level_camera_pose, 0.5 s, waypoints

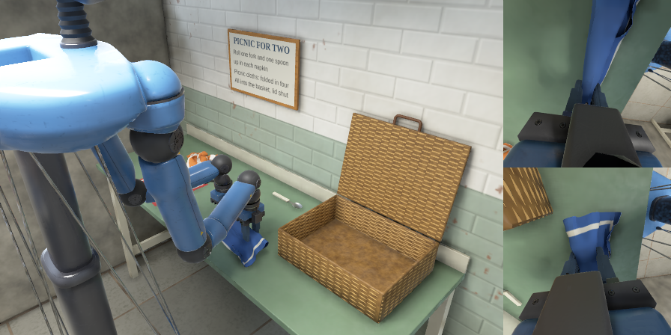R -27 873 1130, 0 100 0, -76 0 -65, 35. L -124 872 1249, 1 100 -1, -75 0 -66, 21. Base. Camera 1772, -1 47 88, 100 3 0
R493718532500600500424500435035 L469718562501600499425500434021 B500500500

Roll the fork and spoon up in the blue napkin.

R499707537500600500424500435032 L474707567500600499425500434019
